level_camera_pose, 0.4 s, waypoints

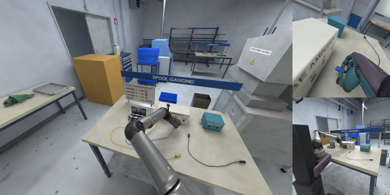R 264 708 611, 11 95 29, 94 -1 -33, 3, tips 18 34 106, 18 58 108, 6 46 61, -10 44 54, -22 42 50. Base. Camera 746, 0 55 83, 100 0 0
R566677403511595529594499467003t500500500i500500500m500500500r500500500l500500500 B500500500

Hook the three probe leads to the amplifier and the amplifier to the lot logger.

R567677406511595529594499467000t501509496i502489494m500499501r500500501l500499501
